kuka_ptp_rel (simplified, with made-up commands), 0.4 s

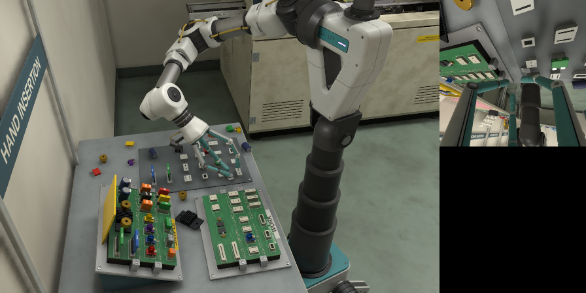R joints 53 54 -77 103 -73 79 10, 311 -88 65, -47 46 -76, -82 -55 18, 35, tips 0 -15 200, 25 14 200, -25 14 200. Torso joints 440. Base. Camera 758 748 892, -35 -71 -61, -89 45 -1

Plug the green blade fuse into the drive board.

PTP_REL {A1 -0.22, A2 -0.72, A3 1.26, A4 -2.46, A5 -0.14, A6 5.28, A7 -24.18}
GRIP(35.1)
